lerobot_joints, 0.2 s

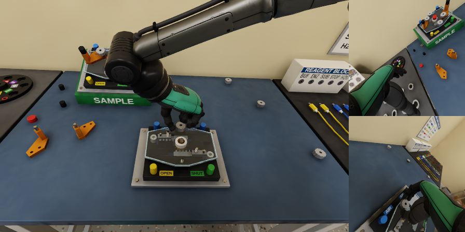R joints 137 21 -123 108 103 -101 158, 457 -134 70, 0 -3 -100, 9 -100 3, 28, tips 13 26 124, 25 68 125, 7 70 125, -10 42 57, -22 42 51. L joints 56 84 -23 116 82 -76 20, 496 346 154, 0 0 -100, -99 17 0, 96, tips 15 12 123, 21 -106 124, 4 -106 125, -13 -107 122, -28 -104 102. Torso joints 181. Base. Head -16 32. Camera 176 -24 379, 69 -23 -69, -26 -96 6
{"right_j1.pos": 136.6, "right_j2.pos": 21.0, "right_j3.pos": -123.0, "right_j4.pos": 108.0, "right_j5.pos": 102.8, "right_j6.pos": -100.8, "right_j7.pos": 158.1, "right_grip.pos": 29, "right_thumb_x.pos": 12.9, "right_thumb_y.pos": 25.6, "right_thumb_z.pos": 124.2, "right_index_x.pos": 24.6, "right_index_y.pos": 67.7, "right_index_z.pos": 125.1, "right_middle_x.pos": 6.9, "right_middle_y.pos": 69.7, "right_middle_z.pos": 125.1, "right_ring_x.pos": -9.6, "right_ring_y.pos": 42.3, "right_ring_z.pos": 56.6, "right_little_x.pos": -21.7, "right_little_y.pos": 41.5, "right_little_z.pos": 51.4, "left_j1.pos": 55.8, "left_j2.pos": 83.6, "left_j3.pos": -23.0, "left_j4.pos": 116.4, "left_j5.pos": 82.3, "left_j6.pos": -76.3, "left_j7.pos": 20.5, "left_grip.pos": 100, "left_thumb_x.pos": 15.0, "left_thumb_y.pos": 12.1, "left_thumb_z.pos": 123.0, "left_index_x.pos": 21.1, "left_index_y.pos": -105.7, "left_index_z.pos": 124.2, "left_middle_x.pos": 3.9, "left_middle_y.pos": -106.4, "left_middle_z.pos": 125.5, "left_ring_x.pos": -12.5, "left_ring_y.pos": -106.9, "left_ring_z.pos": 121.5, "left_little_x.pos": -28.1, "left_little_y.pos": -104.4, "left_little_z.pos": 102.2, "t1.pos": 180.6, "forward.pos": 0.0, "left.pos": 0.0, "turn_left.pos": 0.0, "pan.pos": -15.6, "tilt.pos": 31.9}

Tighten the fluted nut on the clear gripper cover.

{"right_j1.pos": 140.1, "right_j2.pos": 27.1, "right_j3.pos": -123.7, "right_j4.pos": 120.2, "right_j5.pos": 89.0, "right_j6.pos": -92.6, "right_j7.pos": 141.7, "right_grip.pos": 32, "right_thumb_x.pos": 14.9, "right_thumb_y.pos": 23.6, "right_thumb_z.pos": 124.2, "right_index_x.pos": 23.8, "right_index_y.pos": 69.0, "right_index_z.pos": 125.2, "right_middle_x.pos": 6.9, "right_middle_y.pos": 70.2, "right_middle_z.pos": 125.1, "right_ring_x.pos": -9.6, "right_ring_y.pos": 40.3, "right_ring_z.pos": 63.6, "right_little_x.pos": -20.7, "right_little_y.pos": 39.5, "right_little_z.pos": 56.4, "left_j1.pos": 55.8, "left_j2.pos": 83.6, "left_j3.pos": -23.0, "left_j4.pos": 116.5, "left_j5.pos": 82.3, "left_j6.pos": -76.4, "left_j7.pos": 20.5, "left_grip.pos": 100, "left_thumb_x.pos": 15.0, "left_thumb_y.pos": 12.0, "left_thumb_z.pos": 123.1, "left_index_x.pos": 21.1, "left_index_y.pos": -105.6, "left_index_z.pos": 124.2, "left_middle_x.pos": 3.9, "left_middle_y.pos": -106.3, "left_middle_z.pos": 125.5, "left_ring_x.pos": -12.6, "left_ring_y.pos": -106.9, "left_ring_z.pos": 121.5, "left_little_x.pos": -28.1, "left_little_y.pos": -104.4, "left_little_z.pos": 102.2, "t1.pos": 180.5, "forward.pos": 0.0, "left.pos": 0.1, "turn_left.pos": 0.0, "pan.pos": -15.8, "tilt.pos": 31.9}
